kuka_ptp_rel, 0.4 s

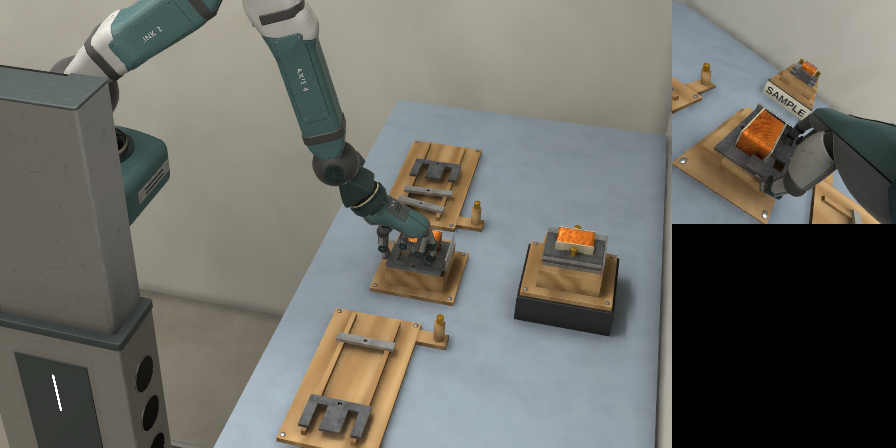R joints 77 45 119 -22 16, 201 -504 65, 18 0 -98, 0 -100 0, 39, tips 16 10 125, 15 83 126, 6 44 63. Torso joints 739. Base. Camera -1142 -784 1082, 79 24 -57, 29 -96 0

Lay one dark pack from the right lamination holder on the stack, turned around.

PTP_REL {A1 -0.20, A2 0.06, A3 -0.10, A4 0.14, A5 0.33}
GRIP(23.3)
